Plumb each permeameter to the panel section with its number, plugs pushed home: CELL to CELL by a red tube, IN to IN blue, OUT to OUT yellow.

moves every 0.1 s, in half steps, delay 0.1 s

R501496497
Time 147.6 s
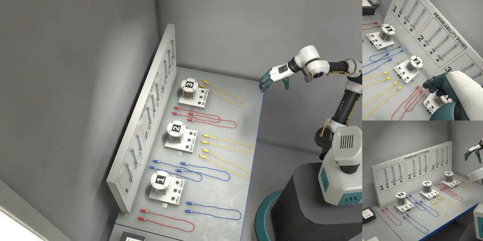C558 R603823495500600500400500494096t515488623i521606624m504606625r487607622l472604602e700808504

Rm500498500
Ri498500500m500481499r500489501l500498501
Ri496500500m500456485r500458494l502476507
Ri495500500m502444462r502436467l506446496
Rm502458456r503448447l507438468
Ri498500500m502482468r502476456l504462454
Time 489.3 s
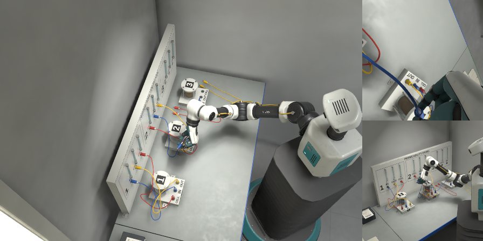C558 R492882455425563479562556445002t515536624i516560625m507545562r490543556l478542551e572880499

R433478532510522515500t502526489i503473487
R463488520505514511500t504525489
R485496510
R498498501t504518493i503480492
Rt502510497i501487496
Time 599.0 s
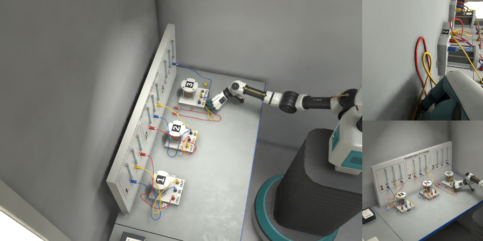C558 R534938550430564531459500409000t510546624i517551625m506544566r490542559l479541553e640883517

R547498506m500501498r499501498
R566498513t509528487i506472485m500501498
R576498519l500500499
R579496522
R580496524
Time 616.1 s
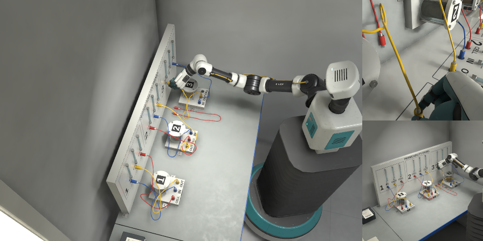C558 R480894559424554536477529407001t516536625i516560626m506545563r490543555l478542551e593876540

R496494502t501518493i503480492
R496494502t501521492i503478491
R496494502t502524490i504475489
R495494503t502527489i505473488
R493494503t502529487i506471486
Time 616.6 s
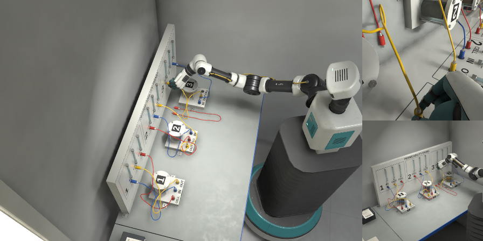C558 R479894559424555536477529407001t516536625i515560626m506545563r490543555l478542551e592875540

R493494503
R491494504
R489494505
R489494505
R489492505
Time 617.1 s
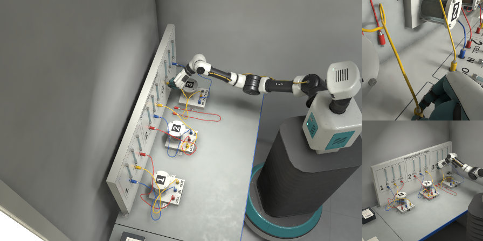C558 R478894559424555536477529407001t517537624i516560626m506545563r490543555l478542551e591874539

R487492506
hold
hold
hold
R495494503t501515495i503484495
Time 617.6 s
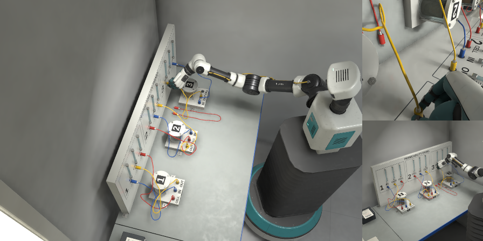C558 R478894559425555535478529407000t517537624i516560626m506545563r490543555l478542551e590873539

R498494501t499500500i500499500
R504496500503498505500t500498500i500502500
R513498498503496510500t500496500i499504500
R520500495503494516500t499489500i499509499m500500502r500499502l500499501
R525498492504492522500t498489500i499509499m500497504r501496504l501498505
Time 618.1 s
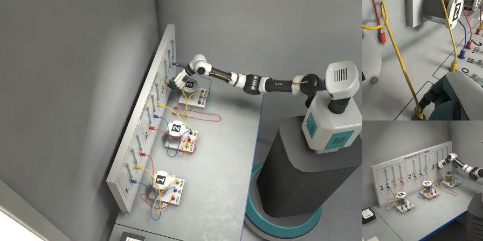C558 R479895559422552535478529407006t517534625i515564626m506545563r490543555l478542551e593875540

R527498491505490524500t498493499i499505499m500500505r500499505l500499503
R523498493507490523500t499498500i500500499m500498506r500499503l501498505
R514500493503494516500i500498500m500500506r500500506l500500503
Rm500500505
Rm500501504r500500504l500500502
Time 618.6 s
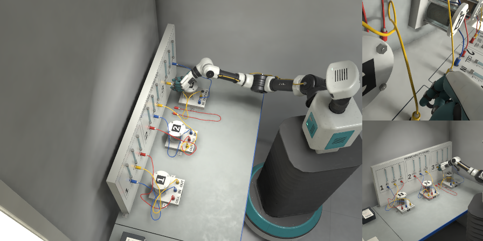C558 R483895558412537531479529407016t516525625i515570625m506543571r490540563l478540557e604882547

Rr500500502
hold
R504496498t500504499i501497500l501499501
R503500501t500508498i501493499m500500498r500500498l501500500
Rt500511500i501490500m500500501r500500501l501500501
Rt500501500i500498500m500500501r500500501
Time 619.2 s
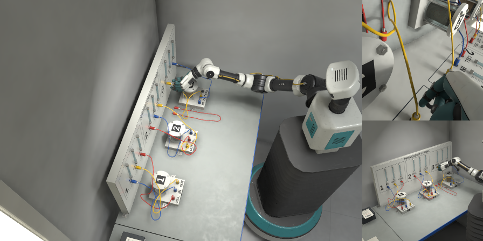C558 R483895558412537531479529407012t516528624i516567625m506543573r490540565l479539559e605883548

Rt500504499i500495499m500500499r500500499l500500499
Rt499503500i500496500m500500501r499500500l500500501
Rt500502500i500497500r500500501
Rt500501501i500498501m500500501r500500501
Ri500499500
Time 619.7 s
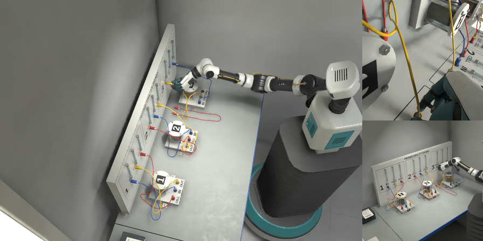C558 R483895558412537531479529407001t515535624i516559625m506543574r490540566l479539559e605882548

Rt500505498i501495498m500500498r500500498l500500498
Rt500502499i500498499m500501500r500500499l500500499
Rt500505499i501495499m500500499r500500498l500500499
Rt501506498i501493498m500500497r500500497l501500497
hold
R499494498m500500497r500500497
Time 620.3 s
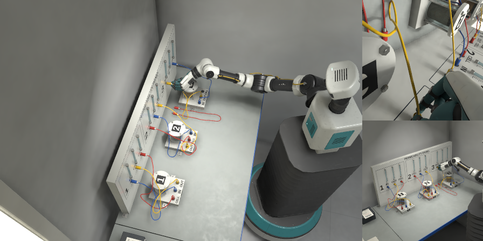C558 R483895558412537531479529407000t516538623i516555625m506544572r490540563l479540557e605883548

R496492497m500500497r500500497l500500498
R493490499m500500497l500500498
R492492502t500506499m500500497r500500497l500501498
R490494503m500500497r500501497l500501498
R487494502
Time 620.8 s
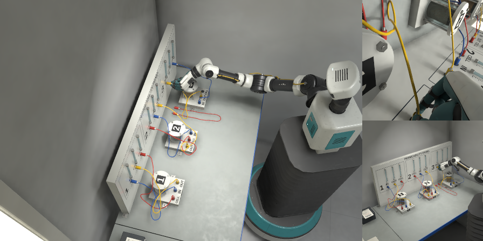C558 R482895558412537531479529407000t516537623i517555624m507544567r490540559l479540554e603882547

R486494502m500500497r500501498l500501498
R484494503
R480494505
R478494506t499506498i500496499m500501498r499501499
R477494507t499505498i500497499m500501500r499502500
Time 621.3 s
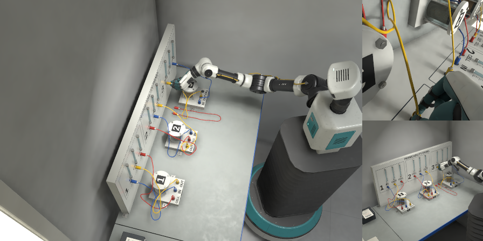C558 R481895558413538531479529406000t517537624i517554624m507544564r490541557l478541552e602881546

hold
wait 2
Ri500497500m500500501r500500501l501500501
R487496506
R489496505t499501500i500500501m500499503r500499502l501499502
R491496504t498494501i499508501m500499504r500498504l501498503
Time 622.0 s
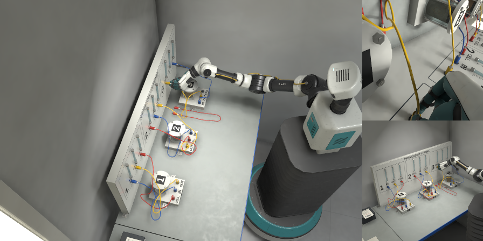C558 R480894558412537531479528406000t517537623i516555624m507545565r490543558l479541552e600880545

R501496502t498489501i499512501m500499508r500498507l501498506
R513494498t498489501i498513501
R535490490i499510500m499500505r500500504
R554482483i500504500r500500502l500500502
R557480479i500501500
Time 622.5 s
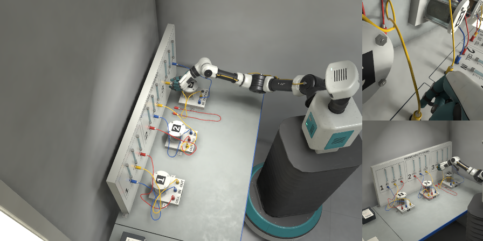C558 R482894558412537531479529407014t515526624i515568625m507544573r490540565l479539558e604882547

R546484485i500499500
R524490491
hold
hold
hold
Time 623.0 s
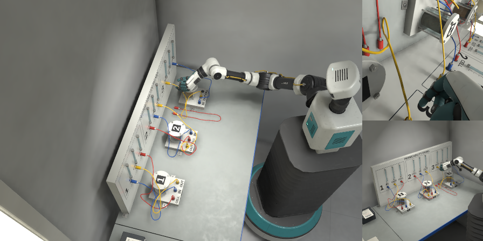C558 R490892556412537531479529407016t515525624i515569625m506544574r490540566l479539560e612884553

hold
R507486497t500506500i500496500
R512476497
R520460495i500496500
R523452493t500505500i500496500
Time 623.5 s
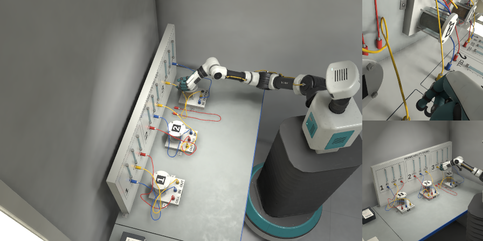C558 R491890556412537531479529407011t515529625i516566625m506544574r490540566l479539560e613883554

R523454493t500504500i500496500
R519464493t500505500i500496500
R511478495t500505500i500495500
R505490496t500505500i500495500
Rt500505500i500495500
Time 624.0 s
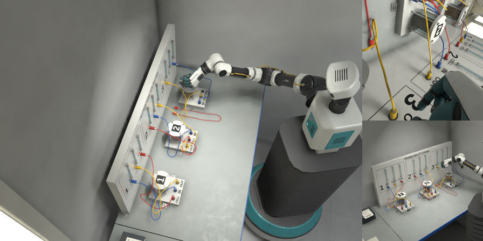C558 R495882554412537531479529407001t515536625i516561625m506544574r490540566l479539560e616880559

Rt500505500i501495500
Rt500505500i501495500
Ri501495500 B496501500
Rt501507498i501493498r500500499l500500499 B484503500
Rt502518493i503483493m501500497r500500497l500500498 B468506500
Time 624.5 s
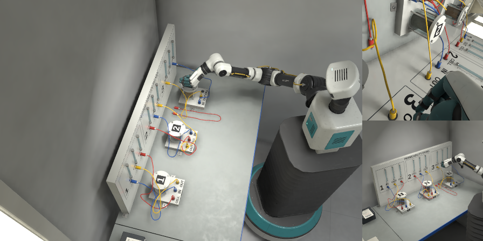C558 R495882554412537531479529407000t515542625i517554626m506544574r490540566l479539560e616880559

Rt500510496i501490496l501500497 B454508500
Rt500505498i500495498m500500497r500500497 B448509500
Rt500504498i499496498m500500497r500500497l501500497 B449509500
Rm500500497r500500497 B459508500
Ri501496499m500500497r500501498l500501498 B475505500
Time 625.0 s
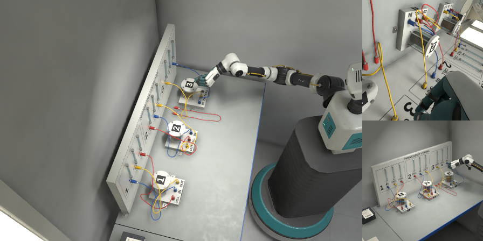C558 R519881554412536531479529407000t515542624i517553626m506544570r490540562l479539556e639880559

Rt501504499
Rl500501500
hold
Rt500504498
hold
